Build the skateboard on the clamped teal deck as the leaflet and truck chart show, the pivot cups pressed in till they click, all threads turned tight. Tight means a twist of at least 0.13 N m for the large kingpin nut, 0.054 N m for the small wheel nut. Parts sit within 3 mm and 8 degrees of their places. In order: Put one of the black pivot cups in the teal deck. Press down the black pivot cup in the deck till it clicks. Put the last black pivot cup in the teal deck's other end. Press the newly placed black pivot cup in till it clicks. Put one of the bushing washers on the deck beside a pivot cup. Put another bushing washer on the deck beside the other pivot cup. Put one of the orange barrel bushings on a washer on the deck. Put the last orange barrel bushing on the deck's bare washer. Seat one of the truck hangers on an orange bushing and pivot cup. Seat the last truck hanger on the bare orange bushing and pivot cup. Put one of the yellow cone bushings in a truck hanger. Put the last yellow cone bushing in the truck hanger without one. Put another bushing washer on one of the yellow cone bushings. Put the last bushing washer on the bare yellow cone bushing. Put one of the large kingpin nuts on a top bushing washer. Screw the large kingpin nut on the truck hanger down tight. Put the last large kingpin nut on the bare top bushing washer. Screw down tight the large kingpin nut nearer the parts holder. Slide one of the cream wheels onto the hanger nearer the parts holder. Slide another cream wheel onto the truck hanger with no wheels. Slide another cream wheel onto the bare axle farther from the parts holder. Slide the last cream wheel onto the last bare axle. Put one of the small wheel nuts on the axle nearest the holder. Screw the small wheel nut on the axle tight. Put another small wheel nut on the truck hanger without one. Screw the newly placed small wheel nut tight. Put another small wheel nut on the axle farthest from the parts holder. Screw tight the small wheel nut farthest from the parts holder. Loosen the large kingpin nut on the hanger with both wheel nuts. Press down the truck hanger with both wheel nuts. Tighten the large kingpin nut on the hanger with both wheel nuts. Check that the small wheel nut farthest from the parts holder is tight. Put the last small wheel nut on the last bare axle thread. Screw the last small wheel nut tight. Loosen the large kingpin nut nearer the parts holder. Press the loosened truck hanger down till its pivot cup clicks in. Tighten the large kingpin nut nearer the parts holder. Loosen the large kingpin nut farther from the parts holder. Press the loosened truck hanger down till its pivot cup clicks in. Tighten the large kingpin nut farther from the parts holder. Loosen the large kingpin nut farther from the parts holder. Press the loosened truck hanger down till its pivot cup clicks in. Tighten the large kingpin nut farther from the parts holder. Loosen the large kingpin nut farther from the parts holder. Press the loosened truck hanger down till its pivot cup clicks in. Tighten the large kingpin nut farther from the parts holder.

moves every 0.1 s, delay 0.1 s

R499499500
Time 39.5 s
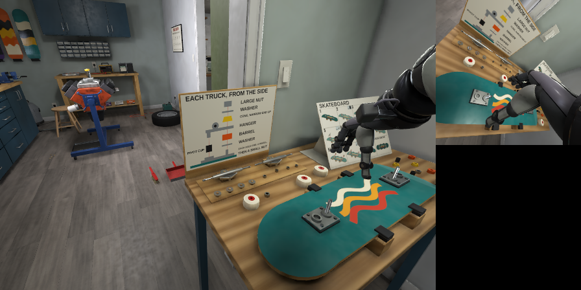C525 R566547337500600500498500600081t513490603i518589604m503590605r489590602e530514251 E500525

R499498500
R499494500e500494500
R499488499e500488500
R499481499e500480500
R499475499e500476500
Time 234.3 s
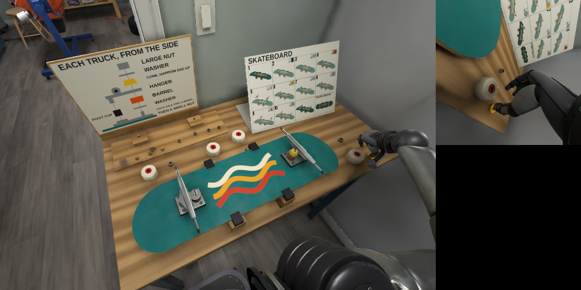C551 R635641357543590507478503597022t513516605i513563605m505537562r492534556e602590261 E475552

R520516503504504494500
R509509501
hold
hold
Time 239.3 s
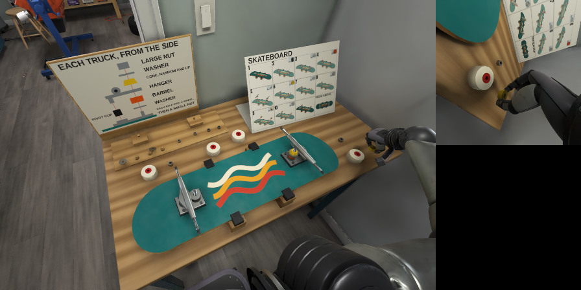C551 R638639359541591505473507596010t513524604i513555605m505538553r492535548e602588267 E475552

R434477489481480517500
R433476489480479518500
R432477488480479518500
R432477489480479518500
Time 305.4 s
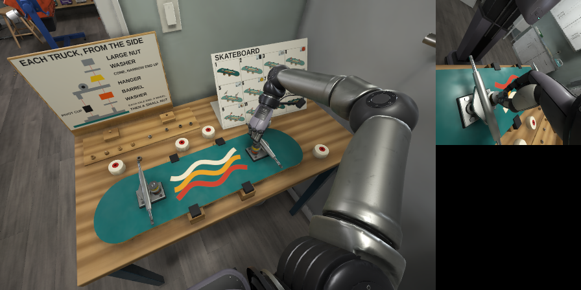C551 R534624355498600497443496418004t512529604i513553605m506538553r492536547e570558313 E475552

R500500499
R500501499499500500500
R500502499
R499503499
hold
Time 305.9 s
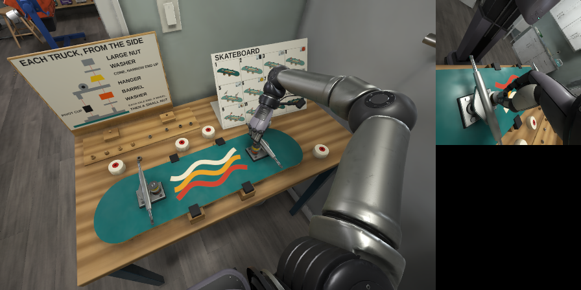C551 R534625355498600496443496418004t512529604i513553605m506538553r492536547e570558313 E475552

hold
hold
R500500499t503519493i504481492
R500501499t505529486i506472485r500500501
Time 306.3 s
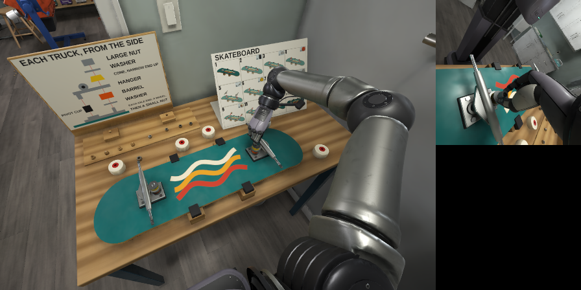C551 R534625355498600496443495418004t512529604i513553605m506538553r492536547e570558313 E475552

Rt505531484i506470483
Ri504470483
hold
Rr500500499
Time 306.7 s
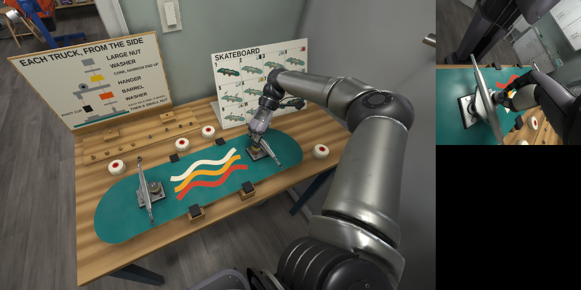C551 R534626355498600496443496418003t512530604i513552604m506538553r492537547e570558313 E475552

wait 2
R500499499500524500500t506526488i505474488
R501499498500547499500t505522490i504478490
R502499497500565499500t504520492i503480492
R502499496500571500500t503517493i503482493
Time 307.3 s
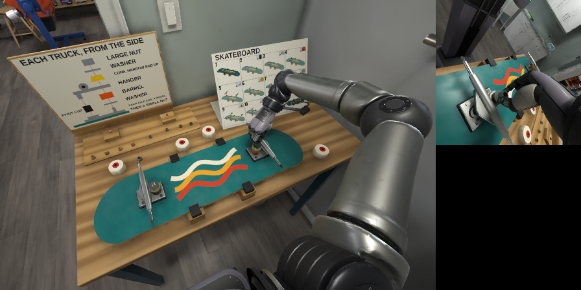C551 R534626355498600497421497438003t513530604i513553605m506538553r492536546e575558310 E475552

R501499496500572501500t503515495i503483494
R498500496500571502500t504512496i503483494e549568440
R496500497500569502500t504510497i503483494
R497499498501568501500i503484495
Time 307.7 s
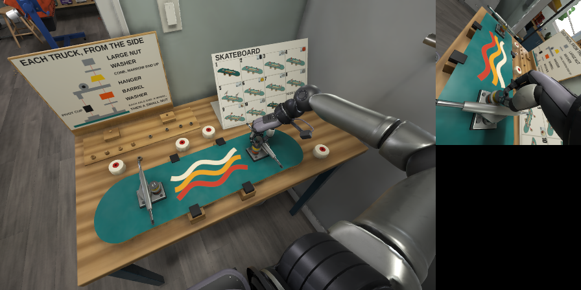C551 R534626354497600499401498514003t512531604i513555605m506538553r492536546e594569293 E475552

R497499498501568501500
R498499498501568501500e505528476
R498499498502567501500
R497499499501567500500
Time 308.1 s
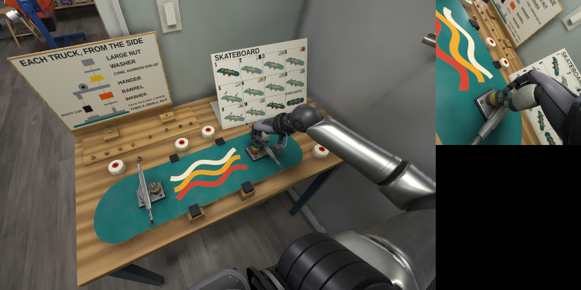C551 R534626354497600501439498579003t512530604i514554605m506538553r492536546e599586280 E475552

R497499499501567500500
R497499499501567500500
R498499500502568500500
R499499500502570499500e446410562
